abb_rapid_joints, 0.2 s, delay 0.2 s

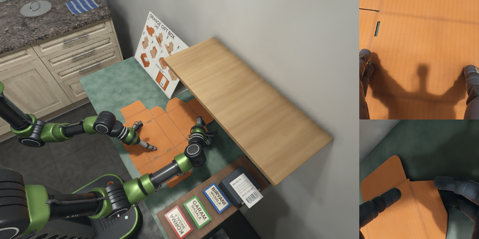R joints 4 19 81 66 -57 82, 737 -144 40, 64 24 -73, -25 -84 -49, 44, tips 0 -32 129, 12 27 130, -12 31 131. L joints -32 -10 120 16 -63 110, 475 -1 19, 59 6 -81, 5 -100 -4, 126, tips 0 76 145, 12 -74 147, -12 -75 146. Torso joints 642. Base. Camera 349 -474 925, 30 44 -85, 83 -55 1
T_ROB_R: MoveAbsJ [4.2,18.6,80.6,66.2,-57.1,82.0], vmax, fine, tool0;
T_ROB_R: g_MoveTo 43.9;
T_ROB_R: Set_thumb [0.0,-31.9,129.1];
T_ROB_R: Set_index [11.5,26.7,130.1];
T_ROB_R: Set_middle [-11.5,31.3,130.6];
T_ROB_L: MoveAbsJ [-32.5,-9.6,120.0,15.7,-63.1,110.0], vmax, fine, tool0;
T_ROB_L: g_MoveTo 126.1;
T_ROB_L: Set_thumb [0.0,76.0,145.4];
T_ROB_L: Set_index [11.5,-74.1,146.5];
T_ROB_L: Set_middle [-11.5,-74.6,146.3];
Set_torso [642.1];
Set_base [0.0,0.0,0.0];

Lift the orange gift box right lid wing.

T_ROB_R: MoveAbsJ [4.7,20.0,78.2,69.2,-59.3,79.6], vmax, fine, tool0;
T_ROB_R: g_MoveTo 45.0;
T_ROB_R: Set_thumb [0.0,-32.2,129.1];
T_ROB_R: Set_index [11.5,29.4,130.1];
T_ROB_R: Set_middle [-11.5,30.9,130.5];
T_ROB_L: MoveAbsJ [-31.9,-9.7,118.1,17.1,-62.6,108.5], vmax, fine, tool0;
T_ROB_L: g_MoveTo 118.0;
T_ROB_L: Set_thumb [0.0,76.7,145.2];
T_ROB_L: Set_middle [-11.5,-61.0,150.9];
Set_torso [641.0];
Set_base [0.1,0.0,0.0];
